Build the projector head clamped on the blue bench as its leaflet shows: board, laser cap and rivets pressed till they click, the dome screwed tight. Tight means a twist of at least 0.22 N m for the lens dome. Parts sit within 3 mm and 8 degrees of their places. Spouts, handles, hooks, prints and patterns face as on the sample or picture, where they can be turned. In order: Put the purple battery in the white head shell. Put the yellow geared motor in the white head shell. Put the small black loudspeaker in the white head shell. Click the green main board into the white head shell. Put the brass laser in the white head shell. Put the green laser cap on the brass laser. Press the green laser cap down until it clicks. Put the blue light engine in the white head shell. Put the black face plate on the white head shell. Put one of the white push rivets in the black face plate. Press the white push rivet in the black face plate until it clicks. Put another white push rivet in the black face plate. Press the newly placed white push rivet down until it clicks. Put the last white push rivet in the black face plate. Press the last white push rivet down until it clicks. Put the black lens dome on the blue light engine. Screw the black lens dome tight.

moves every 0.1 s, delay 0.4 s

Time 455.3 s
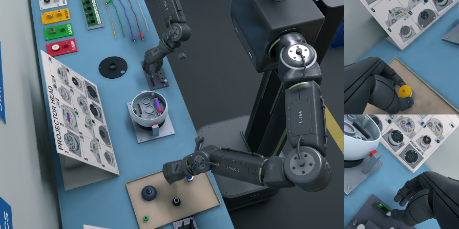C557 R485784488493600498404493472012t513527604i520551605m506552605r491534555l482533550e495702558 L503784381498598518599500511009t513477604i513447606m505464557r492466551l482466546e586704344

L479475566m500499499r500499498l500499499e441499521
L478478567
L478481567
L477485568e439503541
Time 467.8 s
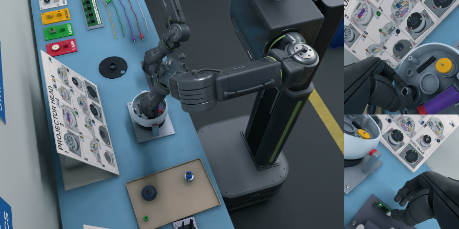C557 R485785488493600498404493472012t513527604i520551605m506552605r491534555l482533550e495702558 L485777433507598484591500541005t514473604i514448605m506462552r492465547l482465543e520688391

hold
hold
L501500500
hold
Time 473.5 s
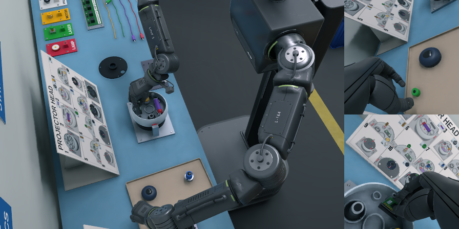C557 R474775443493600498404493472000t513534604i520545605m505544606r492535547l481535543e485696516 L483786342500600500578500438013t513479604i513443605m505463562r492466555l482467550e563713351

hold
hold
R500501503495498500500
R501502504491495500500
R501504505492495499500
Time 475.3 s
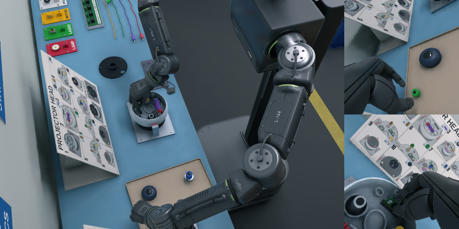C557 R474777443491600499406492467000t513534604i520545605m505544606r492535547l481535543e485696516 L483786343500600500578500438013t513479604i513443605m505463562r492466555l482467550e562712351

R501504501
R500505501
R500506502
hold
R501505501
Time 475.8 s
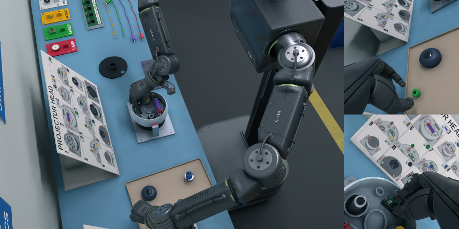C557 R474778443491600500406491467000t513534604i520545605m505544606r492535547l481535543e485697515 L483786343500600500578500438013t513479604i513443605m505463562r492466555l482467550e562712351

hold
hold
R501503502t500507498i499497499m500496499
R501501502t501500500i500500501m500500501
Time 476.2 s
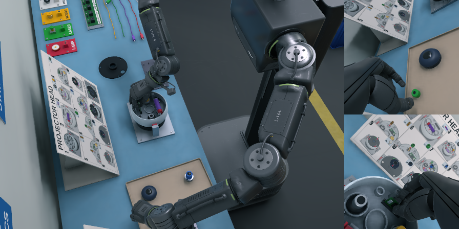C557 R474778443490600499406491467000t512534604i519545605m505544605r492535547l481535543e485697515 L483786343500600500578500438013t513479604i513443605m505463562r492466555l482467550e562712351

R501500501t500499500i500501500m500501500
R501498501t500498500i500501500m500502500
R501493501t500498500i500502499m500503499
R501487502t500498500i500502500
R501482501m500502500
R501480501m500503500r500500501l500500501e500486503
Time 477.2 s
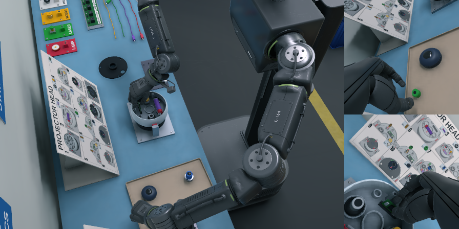C557 R474775443491600500406491467005t512530605i519548605m505547605r492535547l481535543e485695516 L483786343500600500578500438013t513479604i513443605m505463562r492466555l482467550e562712351

Rr500500502l500500501
Rt500499500
Rt500495501i500506502m500498498l500500501
Rt500483502i499519503m499489488r500500501l500500501
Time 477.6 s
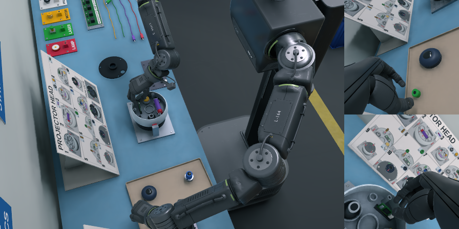C557 R474771443491600499406491467007t512530604i519549605m505549605r492534552l482533547e485692517 L483786343500600500578500438013t513479604i513443605m505463562r492466555l482467550e562712351

Rt500470501i497531501m500485472l500500501
Rt501466498i495533497m501491464r500500501l500500501
Rt500474497i495523496m501499470r500500501l500500501
Ri496511497m500502484l501500501
hold
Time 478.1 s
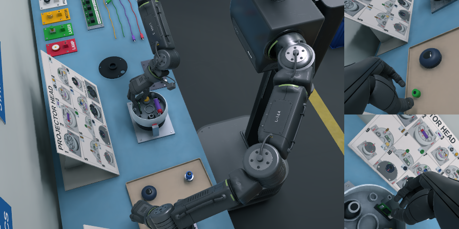C557 R474771443491600499406491467013t512525605i520556607m504546602r492534554l482533548e485692517 L483786343500600500578500438013t513479604i513443605m505463562r492466555l482467550e562712351

Rl501500501
R500499502t500506501i499498501l500500501
R501494506500499500500t500512501i499492501
R503489513500496500500t500515501i499489501
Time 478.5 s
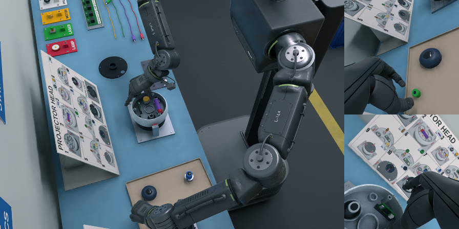C557 R474771443491600499406491467059t512491604i514588604m505537564r492534555l482533549e485692517 L483786343500600500578500438013t513479604i513443605m505463562r492466555l482467550e562712351

R505488525500486499500t500512500i500488500
R506490536501475498500t500511500e504482550
R508495543501466497500t500513500i500492499e508487566
R509498545502461497500t500514500i500489500e514499573
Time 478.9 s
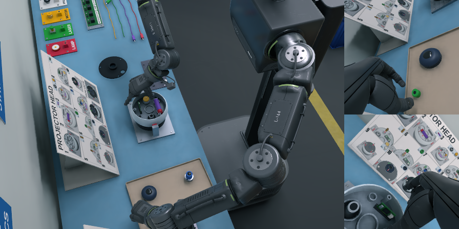C557 R474770444491600500406491467053t512495604i513586605m505537563r492534555l482533550e485692517 L483786343500600500578500438013t513479604i513443605m505463562r492466555l482467550e562712351

R509501545502458497500t500511500i500487500e519505573
R509503545503457497500t500508500i500488500e522502563
R509504545503457497500t500502500i500495500e521489546
R510505542502458497500t500503500i500495500e516474524
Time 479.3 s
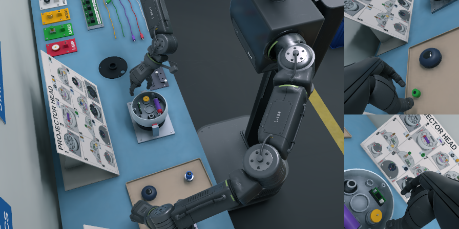C557 R476767454493600498417493444032t512511605i513573605m505537563r492534555l482533550e487687533 L483786343500600500578500438013t513479604i513443605m505463562r492466555l482467550e562712351

R507504535501465498500t500501500i500498500e510465506
R502502528500473500500t501506499i501493499m500500499r500500499l500500499e507476503
R501502523501478501500t500500499i500499500m501500500r500500501l501500500e508502515
R503504523502477500500t501506499i501495499m500500499r499500500e511527527
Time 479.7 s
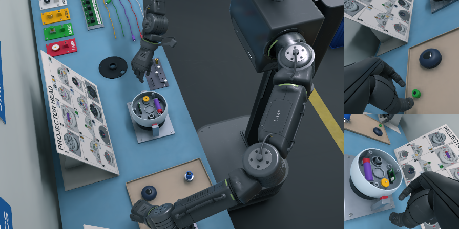C557 R480768470497600500456499410014t512522605i513559605m505536563r492534555l482533550e494687556 L483786343500600500578500438013t513479604i513443605m505463562r492466555l482467550e562712351

R507506530502470499500t500498500i499500500m500500501r500500501l500500501e516544535
R509508538502463499500t500504499i500496499m499500500r500500499l499500500e517541531
R509509543502459500500t501508498i501492498m500500498r500500498l500500498
R509511543503458501500t500498501i500501501m500501500r499500500l501500500
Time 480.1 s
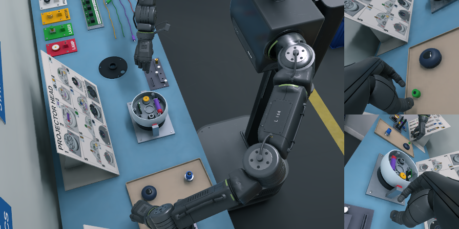C557 R481770481498600500492500400008t513525604i513555605m505536562r492534555l482533550e498680561 L483786343500600500578500438013t513479604i513443605m505463562r492466555l482467550e562712351

R508514540503458501500m500500501r500500501l501500500
R508516537503461501500l500500501
R506517531503470501500
R505516524502480501500
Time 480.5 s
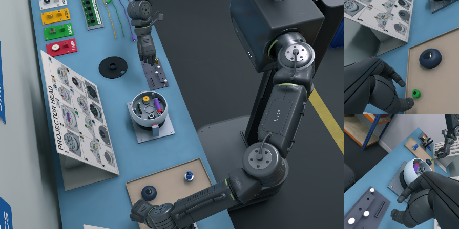C557 R484772493498600503533503406004t513528603i513552604m505536562r492534555l482533550e504693572 L483786343500600500578500438013t513479604i513443605m505463562r492466555l482467550e562712351

R503515515
R502512509501495501500e497501497
R501508504
hold
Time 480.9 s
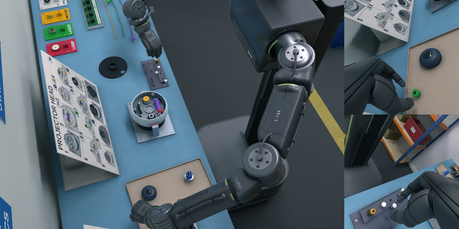C557 R487778507495600504572506430009t513524605i513555606m505536563r492534556l482533550e505697574 L483786343500600500578500438013t513479604i513443605m505463562r492466555l482467550e562712351

hold
hold
hold
hold
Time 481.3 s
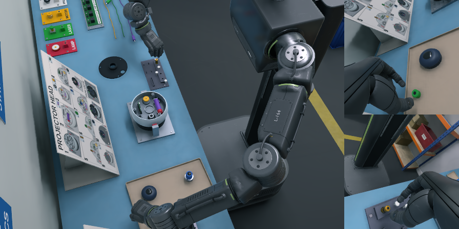C557 R487782511494600504578507438009t513524605i513555606m505536563r492534556l482533550e505698573 L483786343500600500578500438013t513479604i513443605m505463562r492466555l482467550e562712351

R501500500
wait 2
R502501500
R503509500
R504517500
R503522500e497516495
R503521500t500504500i500496500
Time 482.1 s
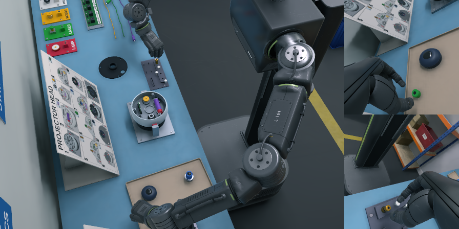C557 R487783511494600505578507438009t513524605i513555606m505536563r492534556l482533550e505698573 L483786343500600500578500438013t513479604i513443605m505463562r492466555l482467550e562712351

R502514500t500507500i500494500
Ri500494500
Rt500506500i501494500
R501500501t500502499i501497499
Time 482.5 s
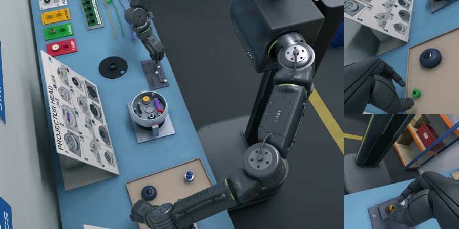C557 R488789510494600505578507438009t513524605i513555606m505536563r492534556l482533550e504701572 L483786343500600500578500438013t513479604i513443605m505463562r492466555l482467550e562712351

Rt500507497i501493497m500500498r500500499l500500499
R500498501m500500497r500500497l500500498
R500488499t501508498i501493498
R500475495m500500497l501500498
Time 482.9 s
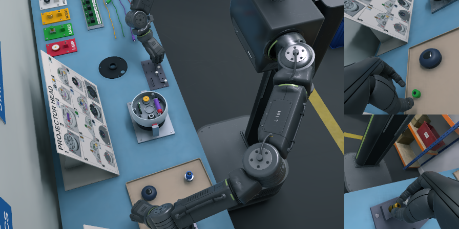C557 R488791510494600505578507438002t513529605i513550606m505536563r492534556l482533550e504703571 L483786343500600500578500438013t513479604i513443605m505463562r492466555l482467550e562712351

R498462481m500500497r500500498l501501498
R495455465
R493456449e476484469
R491462438m500500498r500501498l500500498e471485458
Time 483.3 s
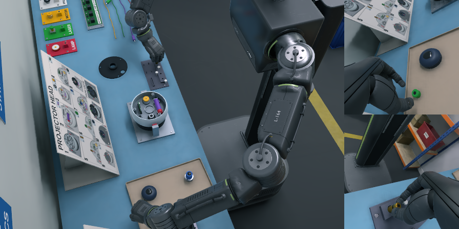C557 R488789510494600505578508438001t513529604i513549605m505536560r492534553l482533548e504703572 L483786343500600500578500438013t513479604i513443605m505463562r492466555l482467550e562712351

R490469431e469489448
R489475429e471492442
R489480427e474494436
R489484426499499500500
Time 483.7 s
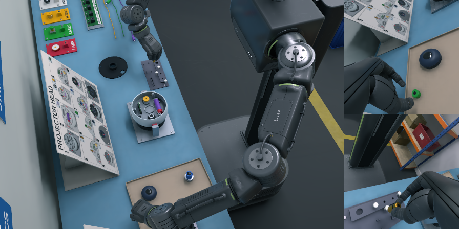C557 R486774497494600505578508438001t513529605i514549606m505537557r492534551l482534546e501698568 L483786343500600500578500438013t513479604i513443605m505463562r492466555l482467550e562712351

R489488425
R489492425e489507427
R489499427e495509426
R490507432
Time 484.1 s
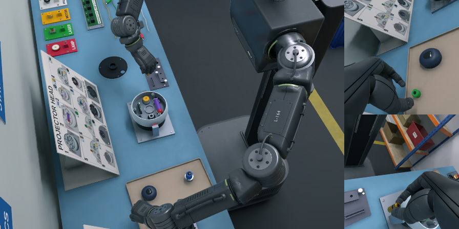C557 R481766471494600505578508438001t513529605i514549606m505537556r492535550l482534545e490694549 L483786343500600500578500438013t513479604i513443605m505463562r492466555l482467550e562712351

R492517449499500501500
R495524468
R498525486
R499521497
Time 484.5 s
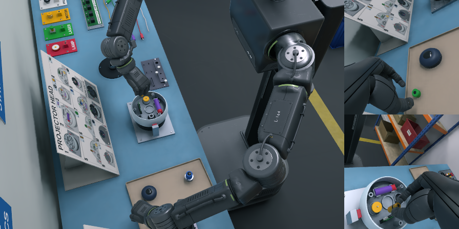C557 R476763445495600505579507439001t513530605i514549606m505537556r492535550l482534545e485695523 L483786343500600500578500438013t513479604i513443605m505463562r492466555l482467550e562712351

R500513501
hold
hold
hold
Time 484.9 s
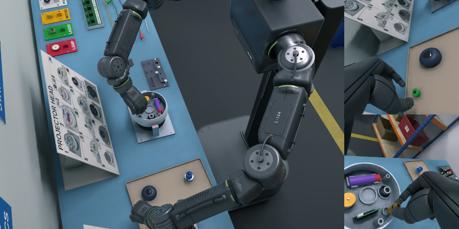C557 R474771433495600505579507439001t513530605i514549606m505537556r492535550l482534545e487702507 L483786343500600500578500438013t513479604i513443605m505463562r492466555l482467550e563712351

hold
hold
hold
R501499503
hold
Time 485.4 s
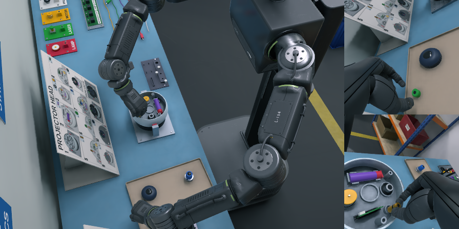C557 R474774433494600505579507439001t513530605i514549606m505537556r492535550l482534545e487705506 L483786343500600500578500438013t513479604i513443605m505463562r492466555l482467550e563712351

hold
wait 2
R500500502497500497500 L500508504
R499501502494500494500 L499517507
R500503501 L499522507
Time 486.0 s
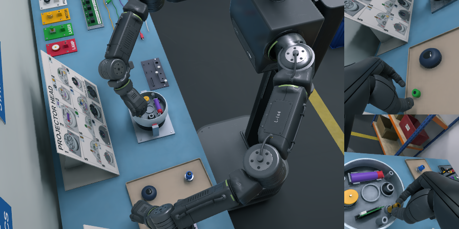C557 R474774433494600505579507439001t513530605i514549606m505537556r492535550l482534545e487704507 L483786343500600500578500438013t513479604i513443605m505463562r492466555l482467550e563712351

R501505500497499497500t502507498 L499521505
R502505500 L500514502
R502505501
R501505501
R500504502e502501497
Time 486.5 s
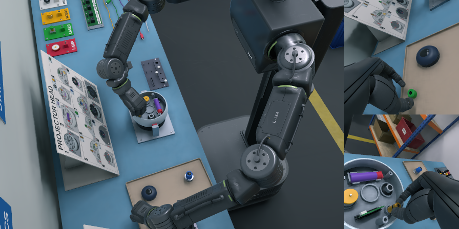C557 R474774433499600500579501438001t513530605i514549606m505537556r492535550l482534545e487707508 L482791344500600500578500438013t513479604i513443605m505463562r492466555l482467550e561715352

Re501499495
hold
hold
hold
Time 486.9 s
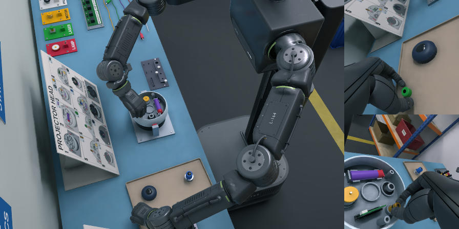C557 R474776433500600499579499439001t514529605i514549606m505537556r492535550l482534545e487709507 L482795344500600500578500438013t513479604i513443605m505463562r492466555l482467550e560718354

Lt500498500i500503500
Lt500495500i500505500
hold
Lt500496500i500505500
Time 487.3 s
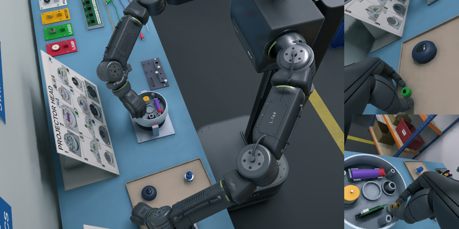C557 R474777433500600499579499439001t514529605i514549606m505537556r492535550l482534545e488708506 L482795344500600500578500438013t513479604i513443605m505463562r492466555l482467550e559718354

Lt500496500i500505500
Lt500496500i500506500
Lt500497499i500504499
Lt501494498i501506497m500500498r500500498l500500498
Rt500505498i500494498 L501497502m500500497
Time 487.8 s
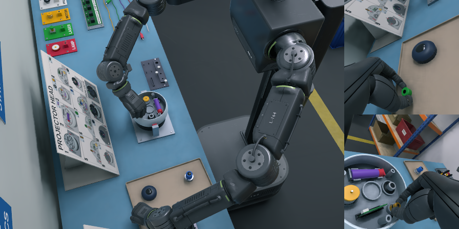C557 R474777433500600499579500439001t514530605i514549606m505537556r492535550l482534545e488708507 L482795344500600500578500438006t513474604i513447606m505463562r492466555l482467550e559717354

R501500501500501500500t500502500i500498500 L500488507t500491498i501508498r500500498
Rt500499500i500501500 L500477515m500500497r500500498l501500498
Rt500499500i500501500 L498468532e511475489
R501497502500499500500t500498500i500502500 L496463549t501492498m500500497r500500498l501500498e510471489
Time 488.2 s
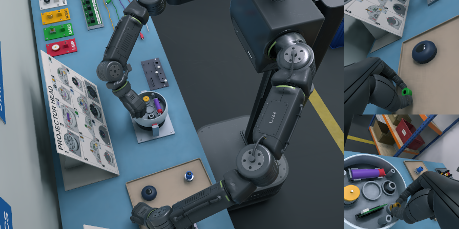C557 R474777433500600499579499439001t514530605i514549606m505537556r492535550l482534545e488708507 L482795344500600500578500438005t513474604i513449605m505463561r492466554l482467549e559717354

R501487502t500497500i500503500 L495464563e506471492
R499475505500500500500t500498500i500502500 L495467571e500475496
R493467518500503500500t500494500i500507500m500500502r500500502l500500501 L494471575r500499498l500499499e491476501
R486467533500506500500t500489500i500511500m500501503r500499502l500499502 L494474576e482476505
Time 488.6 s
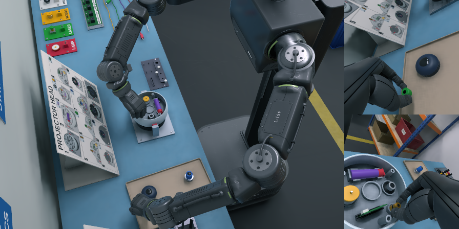C557 R474777433500600499579500439003t514528605i513550606m505537556r492535550l482534545e488708507 L481787351500600500578500438004t512473605i513449606m505463558r492466552l482467547e563713351

R478477551500510500500t499485499i499515499m500501503r500498503l500498502 L494477577e475476509
R473489563500513500500t499487499i499512499m500501503r500499503l500499502 L494479578e469477514
R470500569500514500500m500499504r500500502 L493482579e465479518
R469507571500515500500l501500501 L494485578e461480523
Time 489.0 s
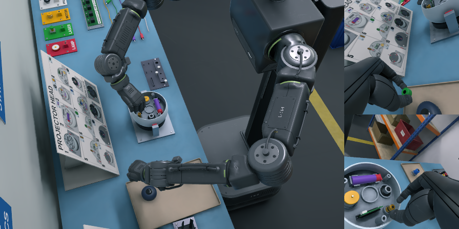C557 R473769436500600499578500438010t513524605i513555606m505537557r492535551l482534545e486704510 L480776375500600499578500438004t512473605i513449606m505463556r492465550l482466546e564702349

R469513570500515500500r500500501l501500501 L494490577e458486528
R469516569501515499500r500500502l500500501 L494494574e459494530
R470520568501515499500l500500501 L496501564e464501529
R470522567501515500500l500500501 L497507550
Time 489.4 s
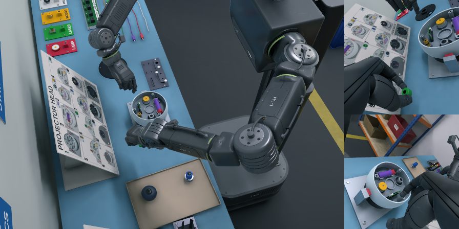C557 R463765458499600499568500426030t512510604i512569605m505537561r492533554l482532548e485699529 L477769403500600499578499438004t512473605i513449606m505463556r492465549l482466545e554693353

R472526564501514500500 L499511531501500501500
R473527560501513501500e508516514 L500512517
R479527550501511501500l500501501e503516505 L501510506
R484524538501508501500e502514499
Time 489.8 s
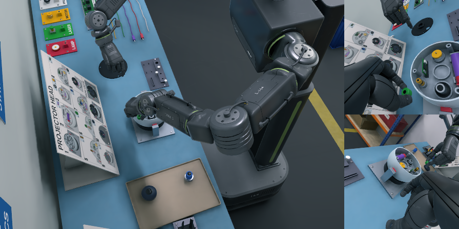C557 R452771483500600499552499415031t512509604i512569605m505536562r492533555l482532549e489702545 L475768428500600499578499438004t512473605i513449606m505463556r492465549l482466545e540690363

R490520524
R494515514
R498509506
hold
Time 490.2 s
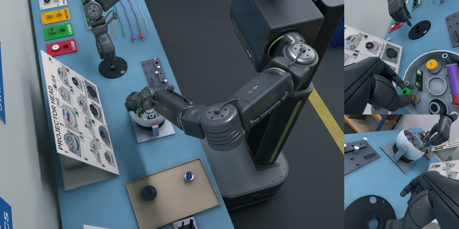C557 R443781504500600500538500408031t512509604i512569605m505536562r492534556l482533550e492708553 L475772434500600500578500438004t512473605i513449606m505463556r492465549l482466545e535693368

hold
R502499499500500500500
hold
hold
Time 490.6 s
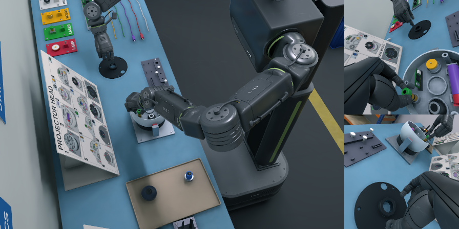C557 R440787509500600500536500407031t512509604i512569605m505536562r492534556l482533550e493712551 L474772434500600500578500438004t512473605i513449606m505463556r492465549l482466545e535694368

R501499500
L502500499
L502500498
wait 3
L502501500t502492498
L502502499501500501500
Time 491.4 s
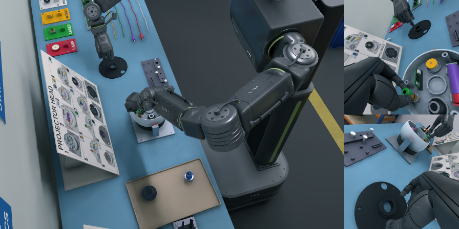C557 R440787509500600500536500407031t512509604i512569605m505536562r492534556l482533550e493712551 L475772434500600500578500438004t512473605i513449606m505463556r492465549l482466545e535694367

L501504499
L500505499
L500505500
L501505500
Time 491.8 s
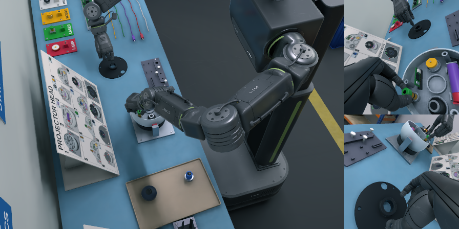C557 R440787509500600500536500407031t512509604i512569605m505536562r492534556l482533550e493712551 L475773433500600500578500438004t513473605i513449606m505463556r492465549l482466545e535694367

L502504500
hold
L502500500
hold
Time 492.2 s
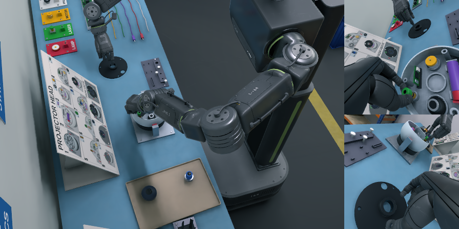C557 R440787509500600500536500407031t512509604i512569605m505536562r492534556l482533550e493712551 L474774433499600501578501438005t513473605i513449606m505463556r492465549l482466545e536696367

hold
Lt500494498i501506498
Lt500498499i500502499
Lt500501500i500499500
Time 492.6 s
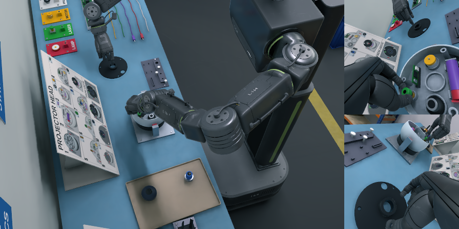C557 R440787509500600500536500407031t512509604i512569605m505536562r492534556l482533550e493712551 L475775433499600501578501438005t513473605i513449606m505463556r492465549l482466545e536696367

L501499500500499500500t500501500i500499500
L502494500499497499500t500502500i500498500
L502490499498494497500t500502500i499498500
L504488498497492496500t500503500i499497500
L505489496497490495500t500501500i499497500m500500502r500500501l500500501
L507494495497490495500i500498500m500501503r500502502l500501502
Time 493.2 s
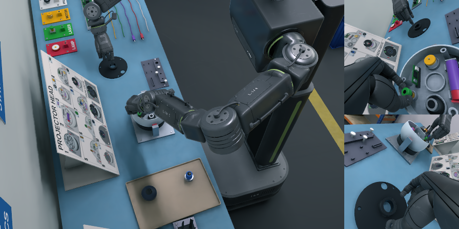C557 R440787509500600500536500407031t512509604i512569605m505536562r492534556l482533550e493712551 L474775433499600501578501438007t513475605i513448606m505463556r492465549l482466545e536696367

L508499494497491496500t500499500m500501503r500502503l500501503
L506503496m500501503r500502503l500501503
L504506498i500501500m500500502r500500502l500501502
L502507500m500500502r500500502l500500501
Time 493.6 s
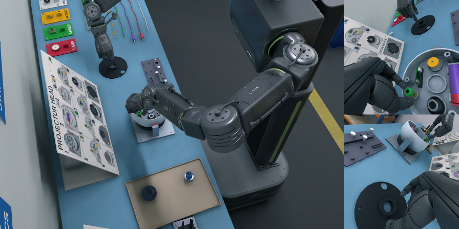C557 R440787509500600500536500407031t512509604i512569605m505536562r492534556l482533550e493712551 L475772433503600498583496445010t513477605i512445606m505463556r492465550l482466545e536694367

L502508500l500500501
L502510499500500499500m500499502
R501499499 L503512499i500499500r500499501
hold
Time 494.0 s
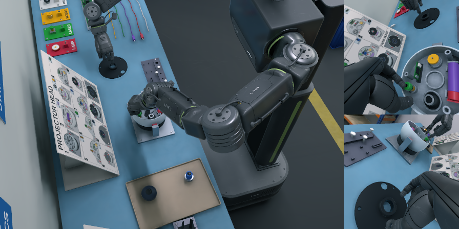C557 R440787509500600500536500407031t512509604i512569605m505536562r492534556l482533550e493712551 L477772431507600496587492452009t513476605i513445606m505464560r492467553l482467549e536694367

Li500498500
hold
Li500497501
hold
